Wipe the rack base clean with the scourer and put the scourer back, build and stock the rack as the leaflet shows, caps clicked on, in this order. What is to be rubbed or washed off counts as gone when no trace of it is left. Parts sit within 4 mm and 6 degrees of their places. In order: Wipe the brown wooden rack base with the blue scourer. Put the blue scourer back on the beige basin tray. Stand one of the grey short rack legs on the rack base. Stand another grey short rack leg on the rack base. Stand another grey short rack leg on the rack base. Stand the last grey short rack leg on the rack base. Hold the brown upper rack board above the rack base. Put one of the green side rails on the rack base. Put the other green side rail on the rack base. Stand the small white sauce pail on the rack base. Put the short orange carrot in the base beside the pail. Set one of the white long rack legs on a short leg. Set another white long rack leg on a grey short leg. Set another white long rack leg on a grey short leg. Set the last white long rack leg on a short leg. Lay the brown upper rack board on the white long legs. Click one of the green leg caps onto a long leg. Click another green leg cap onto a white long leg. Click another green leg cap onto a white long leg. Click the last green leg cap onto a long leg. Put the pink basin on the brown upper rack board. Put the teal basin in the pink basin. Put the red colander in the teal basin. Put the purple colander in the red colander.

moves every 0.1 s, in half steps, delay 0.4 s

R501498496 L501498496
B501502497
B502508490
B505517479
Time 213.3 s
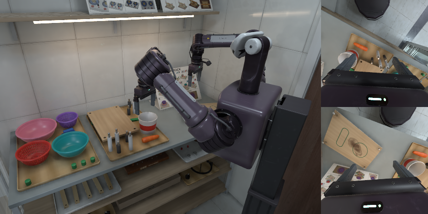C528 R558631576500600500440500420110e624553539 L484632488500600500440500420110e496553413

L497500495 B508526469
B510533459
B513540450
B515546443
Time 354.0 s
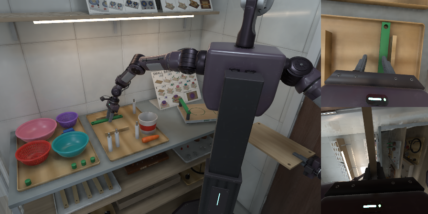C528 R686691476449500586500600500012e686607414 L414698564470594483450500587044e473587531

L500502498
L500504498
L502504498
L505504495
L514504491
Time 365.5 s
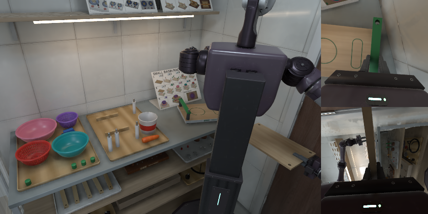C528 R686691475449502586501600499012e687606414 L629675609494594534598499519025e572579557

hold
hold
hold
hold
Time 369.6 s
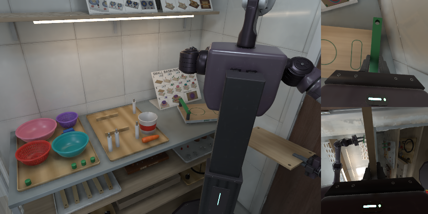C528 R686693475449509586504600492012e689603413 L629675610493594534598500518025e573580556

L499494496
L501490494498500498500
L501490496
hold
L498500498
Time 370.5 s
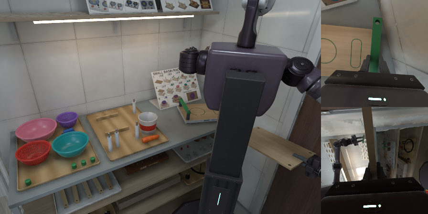C528 R686693475449509586504600492012e689603413 L630674610494594532598500519025e573579556

L495516495
R498498500500500500500 L496498499
hold
hold
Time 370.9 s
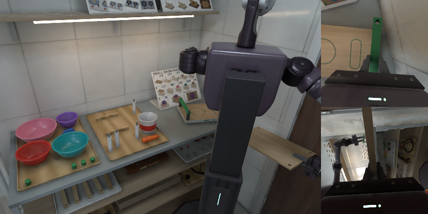C528 R686693475449509586504600492012e689603413 L630675610494594533598500519025e574580555

hold
hold
hold
hold
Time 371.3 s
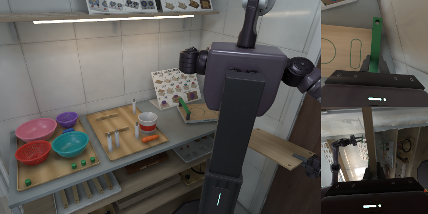C528 R687693475450512586506599490012e690601413 L630675610494594533598500518025e574580555

L495496497
L495492495
L493490495
L489492494502498500500
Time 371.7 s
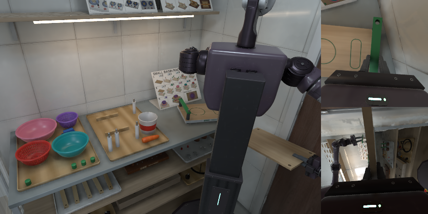C528 R686693475450511586506599490012e689601413 L630675610494594533598500518025e573580555

L489494494
L491496496
L495498497
L498504498
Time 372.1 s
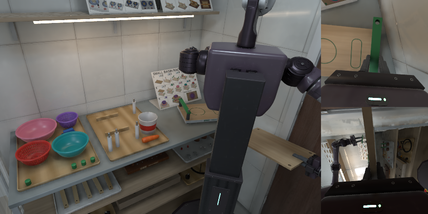C528 R687693475450511586506599490012e689601413 L629674609494594532598500519025e572579557

L498508498
L497508497
L497508497
L497514497
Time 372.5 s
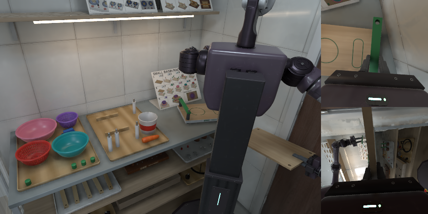C528 R686693475450511586506599490012e689601413 L628674609494594533598500519025e571579557

R498498500500500500500 L498498498
L495498497
hold
hold
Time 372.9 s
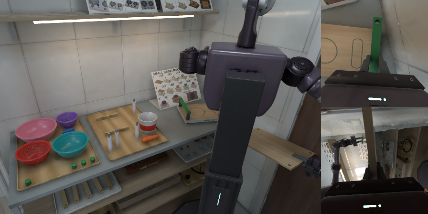C528 R686693475450511586506599490012e689601413 L628675609494594533598499519025e572580556

hold
hold
hold
L497500497
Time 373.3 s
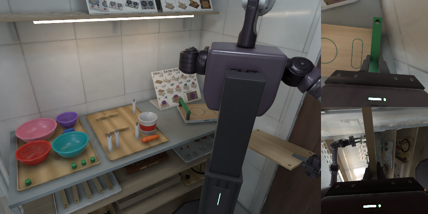C528 R687694475450514585507599488012e690600413 L628675609494594533598500519025e571579557

L497504497
hold
L497506497
hold
hold
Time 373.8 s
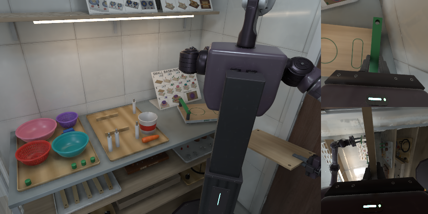C528 R687694475450514585507599488012e690600413 L628675609494594533598500519025e571580557

hold
L495504495
hold
L496506499
L496504501
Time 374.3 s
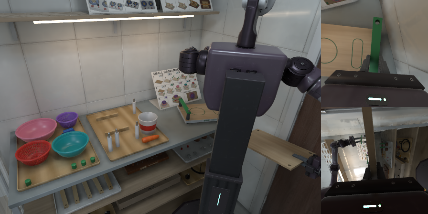C528 R686694475450514585507599488012e690600413 L628675609494594533598500519025e571580557

L495504497
L497504497
L500506498
hold
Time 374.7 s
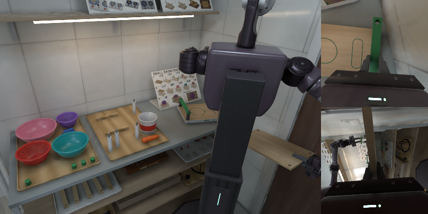C528 R687694475450514585507599488012e690600413 L628675609494594533598500519025e571580557

L497504495
hold
L497504495
L494506493
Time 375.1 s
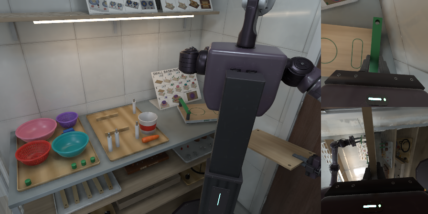C528 R686694475450514585507599488012e690600413 L628675609494594533598500519025e572580556

hold
L493504495
hold
L493504495
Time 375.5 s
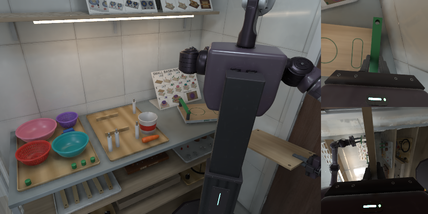C528 R687694475450514585507599488012e690600413 L628675609494594533598500519025e571580557

L491504498
L492506500
L492504502
hold
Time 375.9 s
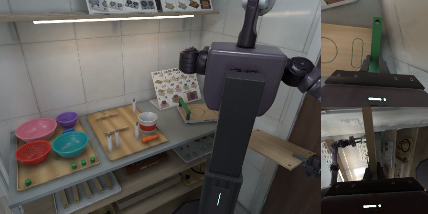C528 R687694475450514585507599488012e690600413 L628675609494594533598499519025e570579557

L494506501
L496506501
L498506500
hold
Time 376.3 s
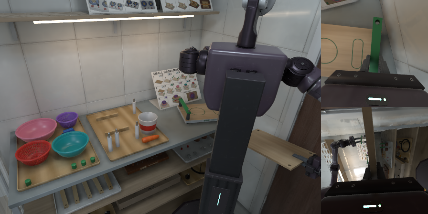C528 R687694475450514585507599488012e690600413 L628675609494594533598499519025e570579557

L498506498
L497506497
L497504497
L499504496
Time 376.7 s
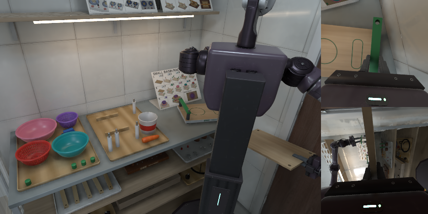C528 R686694475450514585507599488012e690600413 L628675610494594533598500519025e572580557

L499504496
L499506494
L499506494
L499504494
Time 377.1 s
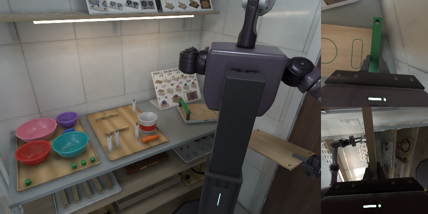C528 R687694475450514585507599488012e690600413 L629675609494594533598500519025e572580556

L498504492
hold
L496506493
L494504493
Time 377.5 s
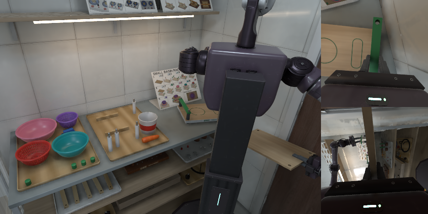C528 R686694475450514585507599488012e690600413 L629675609494594533598500519025e572580556

L494504493
L492504493
hold
L493506495
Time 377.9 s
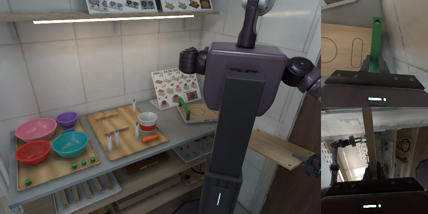C528 R687694475450514585507599488012e690600413 L629675608494594533598500519025e571580557

L491506498
L489506498
hold
L490504500
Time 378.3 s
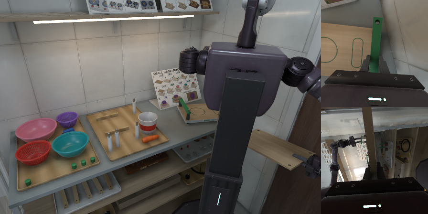C528 R687694475450514585507599488012e690600413 L628675608494594533598499520025e570579557

hold
L490506502
L490506502
L490504502
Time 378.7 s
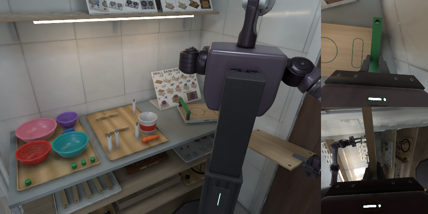C528 R687694475450514585507599488012e690600413 L628675609494594533598499519025e570579558

L490506502
L493504504
L496506499
hold
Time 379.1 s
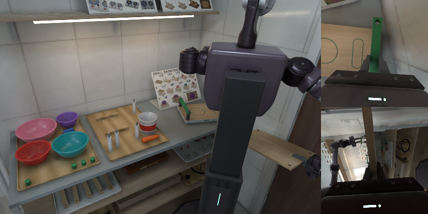C528 R687694475450514585507599488012e690600413 L627675609494594533598499519025e570579558

L495504497
hold
hold
L496506499
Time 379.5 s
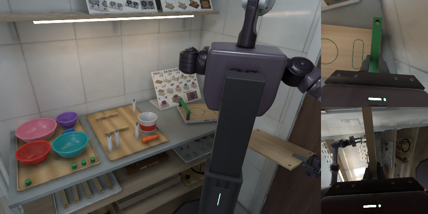C528 R687694475450514585507599488012e690600413 L627675609494594533598499519025e570580557

L498506500500498500500
L500504502
L500504502
L502506500
hold
